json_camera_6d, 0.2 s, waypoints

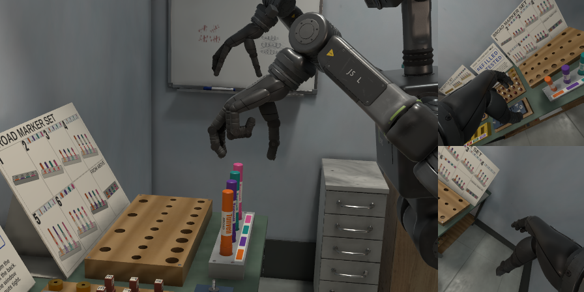R 52 -204 1591, -2 97 25, -100 -4 7, 96, tips 15 -12 123, 21 106 124, 4 106 125, -13 107 122, -28 104 102. L 47 8 993, -4 98 21, 99 6 -13, 70, tips 15 -4 124, 24 -89 125, 7 -89 125, -10 -40 66, -21 -39 60. Base. Camera 481, 3 -97 -24
{"right": {"position": [0.052, -0.204, 1.591], "rotation": [-0.077, 0.243, -0.967, -0.997, -0.042, 0.069], "gripper": 0.096, "thumb": [0.015, -0.012, 0.123], "index": [0.021, 0.106, 0.124], "middle": [0.004, 0.106, 0.125], "ring": [-0.013, 0.107, 0.122], "little": [-0.028, 0.104, 0.102]}, "left": {"position": [0.047, 0.008, 0.993], "rotation": [0.137, -0.207, 0.969, 0.990, 0.064, -0.126], "gripper": 0.070, "thumb": [0.015, -0.004, 0.124], "index": [0.024, -0.089, 0.125], "middle": [0.007, -0.089, 0.125], "ring": [-0.010, -0.040, 0.066], "little": [-0.021, -0.039, 0.060]}, "base": [0.000, 0.000, 0.000]}

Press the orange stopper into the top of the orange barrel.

{"done": true}
